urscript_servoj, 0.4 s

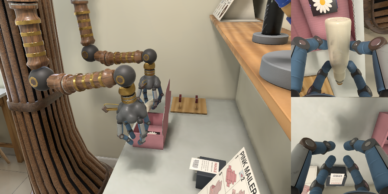R joints 0 -3 12 107 6 -99 -56, 530 -314 936, 11 7 -99, 69 71 12, 34, tips 0 -27 179, 27 0 179, 0 27 179, -27 0 179. L joints -40 -1 23 100 3 -97 52, 515 99 898, 1 -5 -100, -82 -57 2, 58, tips 0 39 179, 43 -1 178, 1 -38 178, -37 1 178. Torso joints 629. Base. Camera 735 -1123 1490, -18 90 -40, 98 19 -2
servoj([-0.0018, -0.0586, 0.2078, 1.8726, 0.1007, -1.7216, -0.9821]) # right
rq_move(211) # right
set_thumb([0.000, -0.027, 0.179]) # right
set_index([0.027, 0.000, 0.179]) # right
set_middle([0.000, 0.027, 0.179]) # right
set_ring([-0.027, 0.000, 0.179]) # right
servoj([-0.7016, -0.0187, 0.4067, 1.7425, 0.0517, -1.7010, 0.9062]) # left
rq_move(180) # left
set_thumb([0.000, 0.039, 0.179]) # left
set_index([0.043, -0.001, 0.178]) # left
set_middle([0.001, -0.038, 0.178]) # left
set_ring([-0.037, 0.001, 0.178]) # left
set_torso([0.629])
set_base([0.000, 0.000, 0.0000])

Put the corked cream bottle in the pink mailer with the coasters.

servoj([-0.0015, -0.0595, 0.2081, 1.8737, 0.1018, -1.7218, -0.9825]) # right
rq_move(210) # right
set_index([0.028, 0.000, 0.179]) # right
servoj([-0.7566, 0.1047, 0.3302, 1.5958, 0.0097, -1.6700, 1.1642]) # left
rq_move(200) # left
set_thumb([0.000, 0.025, 0.173]) # left
set_index([0.024, 0.010, 0.171]) # left
set_middle([-0.008, -0.017, 0.169]) # left
set_ring([-0.019, -0.009, 0.170]) # left
set_base([0.000, 0.000, -0.0001])
